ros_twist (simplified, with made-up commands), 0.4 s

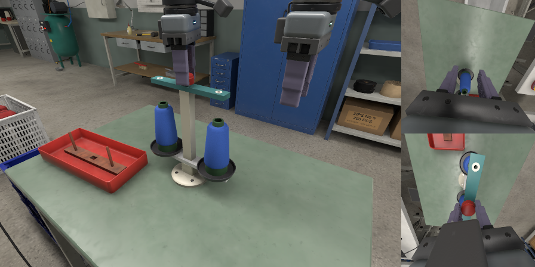R 521 13 1030, 0 3 -100, -98 -18 0, 33. L 546 243 1037, 0 0 -100, 99 -16 0, 46. Base. Camera 929 255 1171, -76 -38 -52, -45 90 -1

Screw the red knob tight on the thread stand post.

right_twist: {linear: {x: 0.000, y: 0.001, z: 0.000}, angular: {x: -0.02, y: -0.01, z: -0.07}}
right_gripper: {position: 0.044}
left_twist: {linear: {x: 0.000, y: 0.000, z: 0.000}, angular: {x: 0.00, y: 0.00, z: 0.00}}
left_gripper: {position: 0.046}
cmd_vel: {linear: {x: 0.000, y: 0.000}, angular: {z: 0.000}}
